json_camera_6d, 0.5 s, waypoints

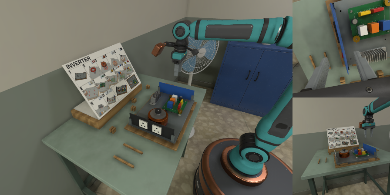R 182 -148 838, 1 82 58, -48 51 -71, 50. Base. Camera 1385, -1 -82 -58
{"arm": {"position": [0.182, -0.148, 0.838], "rotation": [0.876, 0.270, -0.399, -0.482, 0.513, -0.711], "gripper": 0.050}, "base": [0.000, 0.000, 0.000]}

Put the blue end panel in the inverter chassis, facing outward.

{"arm": {"position": [0.182, -0.158, 0.831], "rotation": [0.876, 0.269, -0.400, -0.482, 0.512, -0.711], "gripper": 0.050}, "base": [0.000, 0.000, 0.000]}
